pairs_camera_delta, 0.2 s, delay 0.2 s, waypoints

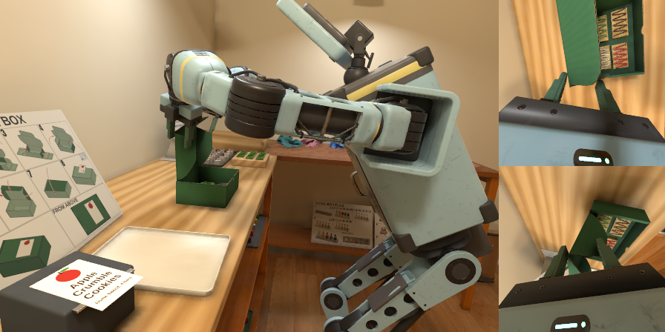R -168 -119 1116, -29 95 -13, 92 31 25, 54. L -199 -78 919, -18 79 59, 81 45 -37, 54. Base. Camera 326, 5 -98 -22

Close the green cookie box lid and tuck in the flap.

R: position x=+15 y=+6 z=+1 rotation rx=-0.5 ry=+1.2 rz=+0.1 grip=-10 | L: position x=+15 y=+6 z=+1 rotation rx=+0.2 ry=-0.9 rz=-0.8 grip=-10 | base forward=+0 left=+0 turn_left=+0.0
